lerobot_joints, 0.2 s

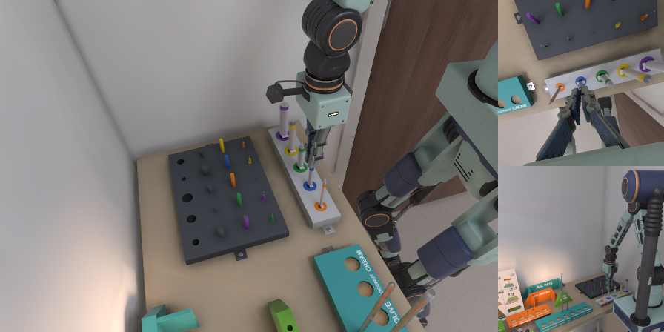R joints 11 25 15 130 -14 27 4, 394 9 103, 1 0 -100, 18 -98 0, 5. Torso joints 393. Base. Camera 538 466 608, -1 -67 -75, -99 9 -6
{"j1.pos": 11.5, "j2.pos": 24.8, "j3.pos": 14.7, "j4.pos": 129.8, "j5.pos": -14.3, "j6.pos": 26.6, "j7.pos": 4.2, "grip.pos": 4, "t1.pos": 392.5, "forward.pos": 0.0, "left.pos": 0.0, "turn_left.pos": 0.0}

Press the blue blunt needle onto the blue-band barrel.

{"j1.pos": 11.4, "j2.pos": 24.7, "j3.pos": 14.6, "j4.pos": 130.0, "j5.pos": -14.4, "j6.pos": 26.3, "j7.pos": 4.2, "grip.pos": 14, "t1.pos": 392.1, "forward.pos": 0.0, "left.pos": 0.0, "turn_left.pos": 0.0}
